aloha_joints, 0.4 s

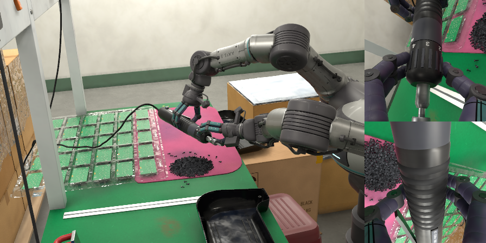R joints 139 -22 -43 92 -116 57 103, 425 -236 164, 39 3 -92, 82 43 37, 28, tips 0 -20 95, 8 20 96, -8 20 96. L joints 112 -1 68 103 20 53 -37, 382 -151 163, 75 -60 -27, -52 -29 -81, 27, tips 0 19 96, 8 -19 97, -8 -19 97. Torso joints 213. Camera 534 869 609, -9 -93 -37, -99 12 -6
[1.957, -0.010, 1.188, 1.794, 0.344, 0.925, -0.641, 0.32, 0.000, 0.019, 0.096, 0.008, -0.019, 0.097, -0.008, -0.019, 0.097, 2.418, -0.388, -0.746, 1.597, -2.026, 0.998, 1.796, 0.34, 0.000, -0.020, 0.095, 0.008, 0.020, 0.096, -0.008, 0.020, 0.096, 0.213]

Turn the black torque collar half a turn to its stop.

[1.983, -0.149, 1.018, 1.800, 0.089, 1.200, -0.748, 0.15, 0.000, -0.001, 0.087, 0.008, -0.003, 0.092, -0.008, -0.003, 0.091, 2.422, -0.389, -0.747, 1.599, -2.029, 1.000, 1.792, 0.16, 0.000, 0.015, 0.071, 0.008, -0.011, 0.081, -0.008, -0.011, 0.081, 0.213]
